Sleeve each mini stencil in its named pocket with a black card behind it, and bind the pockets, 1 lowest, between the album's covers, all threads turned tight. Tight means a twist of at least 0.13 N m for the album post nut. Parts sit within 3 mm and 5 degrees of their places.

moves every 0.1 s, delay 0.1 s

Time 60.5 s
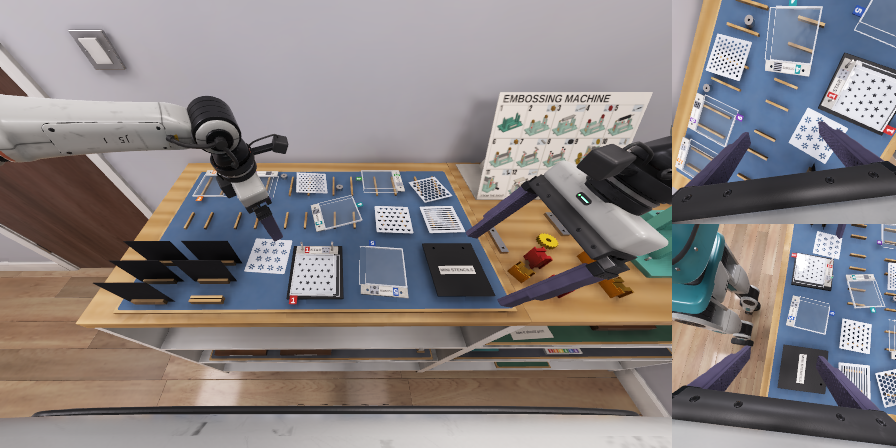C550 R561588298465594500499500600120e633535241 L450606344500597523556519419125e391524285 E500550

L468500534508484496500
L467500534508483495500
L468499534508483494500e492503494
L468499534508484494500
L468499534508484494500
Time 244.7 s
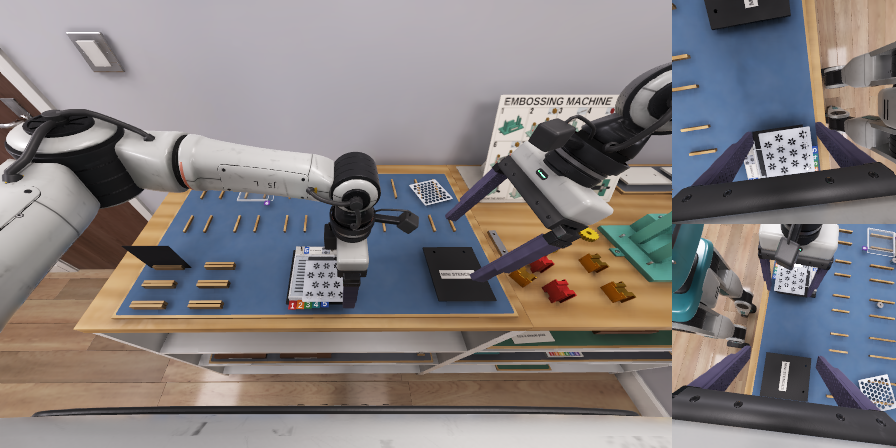C551 R553586307465594500499500600120e628531254 L502617306501600500501500400114e427538300 E500550

L500505500
L500502500
hold
L500500500500500500482
hold
hold
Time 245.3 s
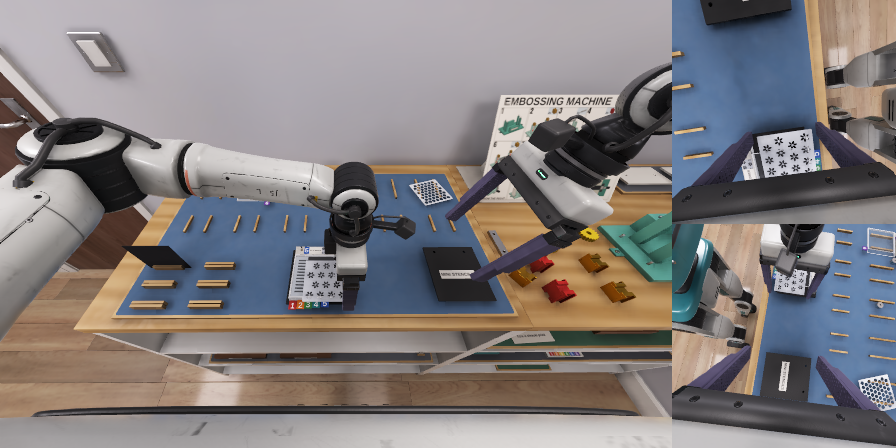C551 R553586307465594500499500600120e628531254 L502620306501600500501500400114e428539300 E500550

hold
hold
hold
L500498500500500500496
L500494500
L499488501
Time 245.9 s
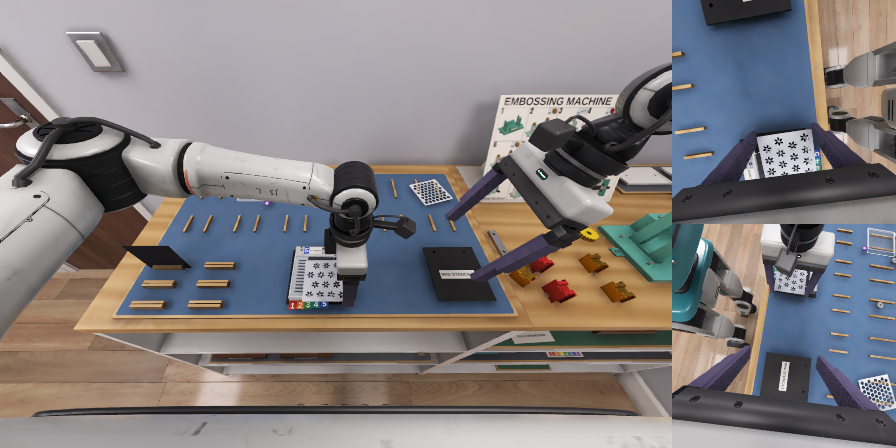C551 R553586307465594500499500600120e628531254 L502619306501600500501500400099e428539300 E500550

L496484504
L489484511
L483486518
L476492524
L472497529
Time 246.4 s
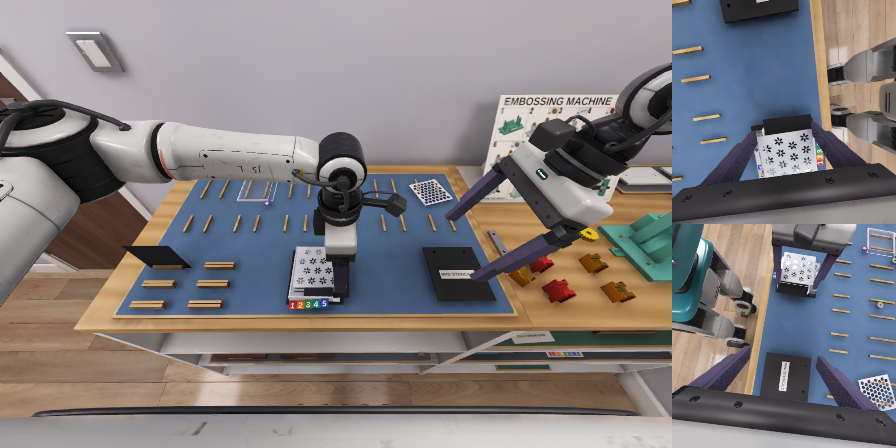C550 R553586307465594500499500600120e628531254 L498612310501600500501500400099e423535300 E500550

L472499530500501500500
L474499527
L480499519
L488500512
L495500506
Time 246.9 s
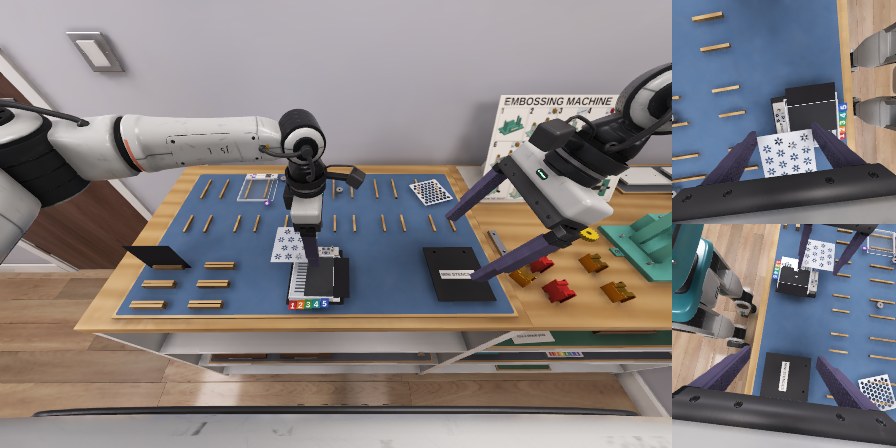C551 R553586307465594500499500600120e629531254 L483611325501600500500500400099e413535297 E500550

L498500503
L499500502
L499500501
hold
hold
hold
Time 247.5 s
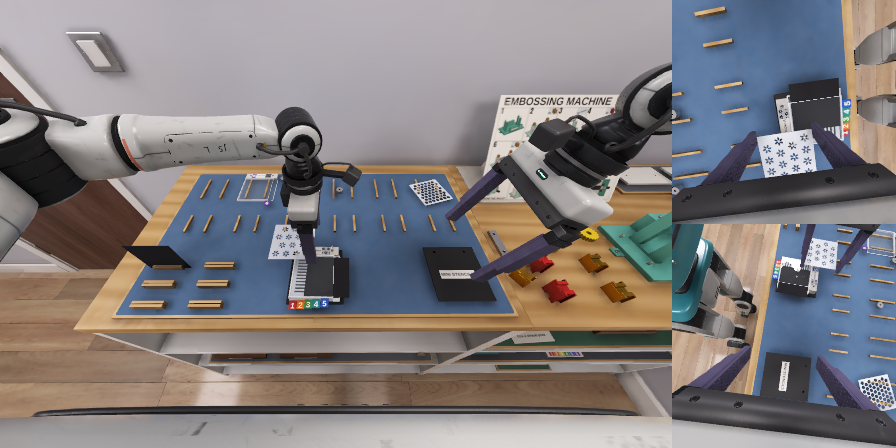C551 R553586307465594500499500600120e628531254 L482611326501600500500500400099e412535297 E500550

L507500497500500499500
L515500493
L526499488500500499500e516497504
L535499484500501499500
L540499482500501498500
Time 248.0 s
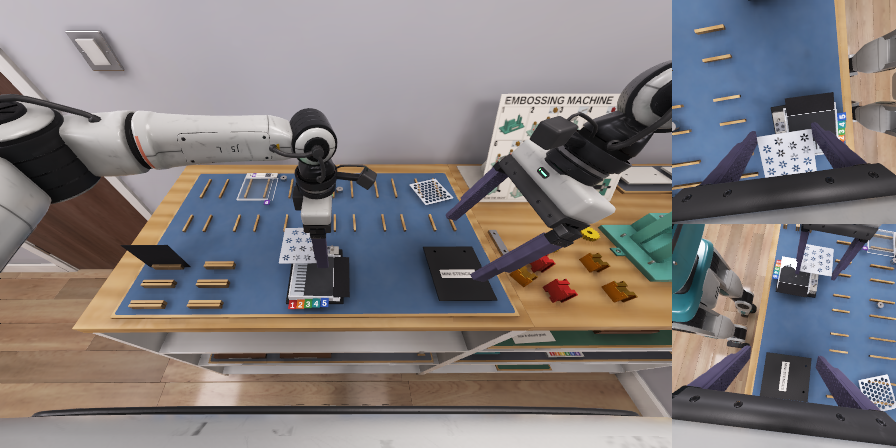C551 R553585307466594500499500600120e629531254 L490609322503600500500500400099e416533298 E500550

L542499481
L543499481500501498500
L543500481500501497500
L539505483
L532510485500500498500
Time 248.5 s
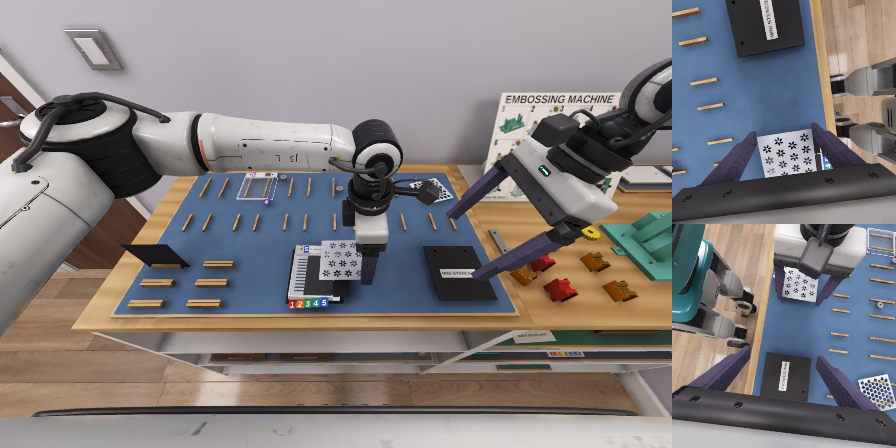C551 R553585307466594500499500600120e628531254 L514609312506600500498500400099e434534301 E500550

L522515490
L513517495
L506513498
L501507499
hold
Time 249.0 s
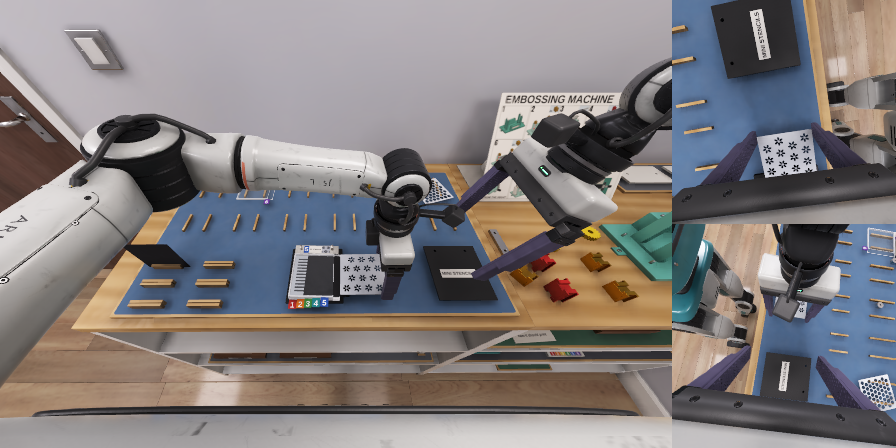C551 R553585307466594500499500600120e628531254 L523616308507600500498500400099e444538300 E500550

hold
hold
L500501501
L499502501
L496502501
L494502501
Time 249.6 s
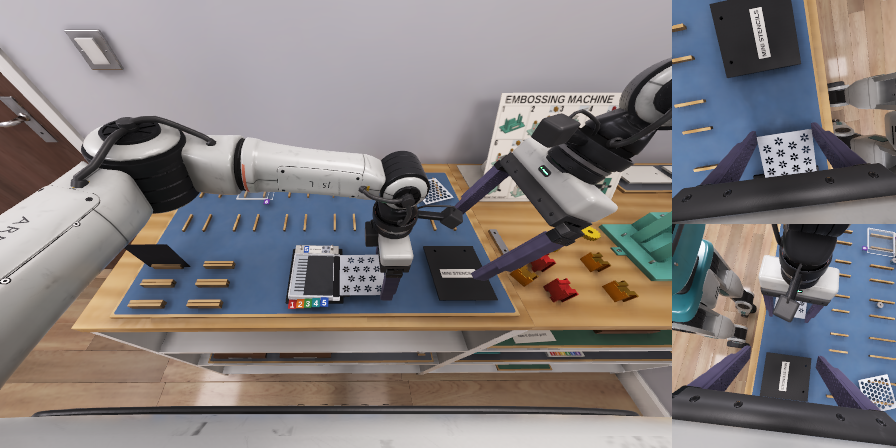C551 R553585307465594500499500600120e628531254 L522617308507600500498500400099e443539300 E500550

L492502500
L490502500
L488501500
L487501500
L485501501
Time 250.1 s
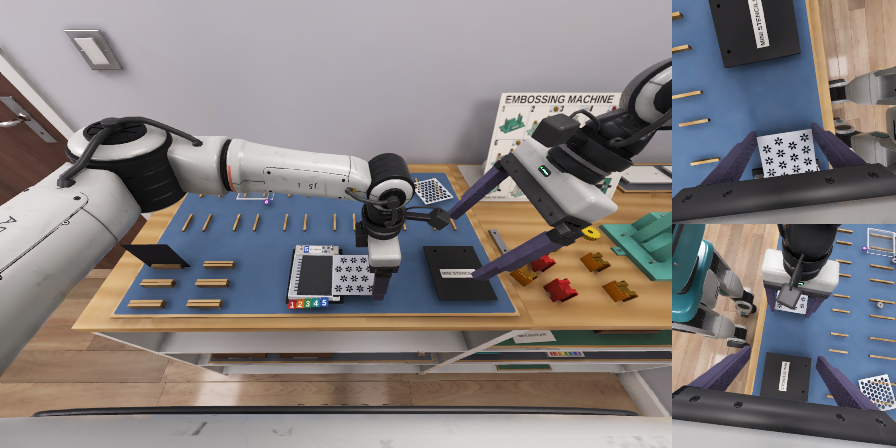C550 R553585307465594500499500600120e628531254 L518618309507600500498500400099e439539301 E500550

L484501501
L483501501
L482501500
L483501500
L485501500
